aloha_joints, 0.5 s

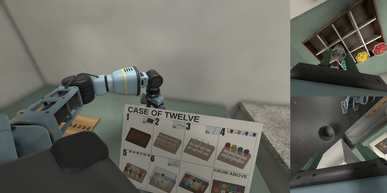R joints 119 74 -83 137 102 -98 64, 330 -303 189, 0 1 -100, 0 100 1, 110. L joints 101 52 -83 84 84 -88 27, 553 363 68, -1 0 -100, 7 100 0, 40. Torso joints 445. Base. Head 42 35. Camera 157 59 525, 61 55 -57, 67 -74 0
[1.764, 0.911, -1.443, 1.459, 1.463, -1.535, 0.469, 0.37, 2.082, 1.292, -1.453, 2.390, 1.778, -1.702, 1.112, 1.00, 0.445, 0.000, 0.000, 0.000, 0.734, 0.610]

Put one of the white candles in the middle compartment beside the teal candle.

[1.743, 0.907, -1.445, 1.451, 1.450, -1.512, 0.466, 0.29, 2.082, 1.292, -1.453, 2.389, 1.778, -1.702, 1.112, 1.00, 0.445, 0.000, 0.000, 0.000, 0.733, 0.610]
